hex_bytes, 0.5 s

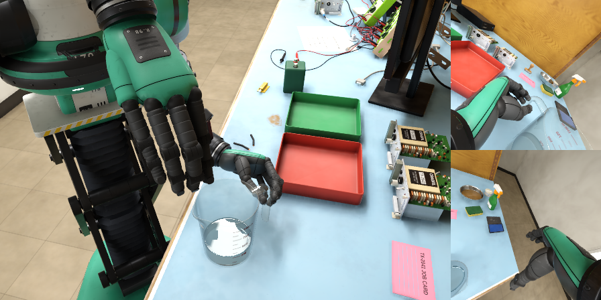R -57 260 330, 0 100 0, 51 0 -86, 96, tips 15 -12 123, 21 106 124, 4 106 125, -13 107 122, -28 104 102. L 75 556 531, 27 28 -92, -96 0 -29, 8, tips 15 -40 124, 21 -63 126, 4 -63 125, -13 -59 122, -28 -53 109. Camera 1557, -1 63 78, 100 1 0

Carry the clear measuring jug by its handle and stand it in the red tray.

8028008008008007FF0008008008008008008008008008008008008008008008008007FE7FF801800800FFF8366AC7417F78E57A48008657D980A8327EC7FF7BC800
